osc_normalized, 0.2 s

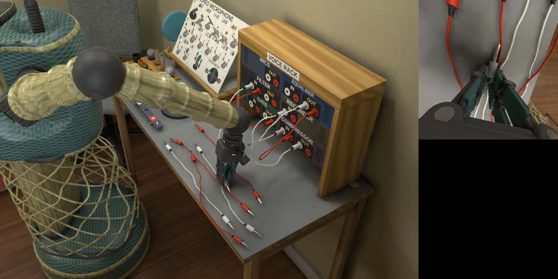R 709 -223 822, -15 -9 -98, -87 -47 18, 13. Camera 834 -1209 1827, -13 75 -65, 99 15 -3

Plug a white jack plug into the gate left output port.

[-0.005, -0.004, 0.012, 0.000, 0.000, 0.000, 0.99]
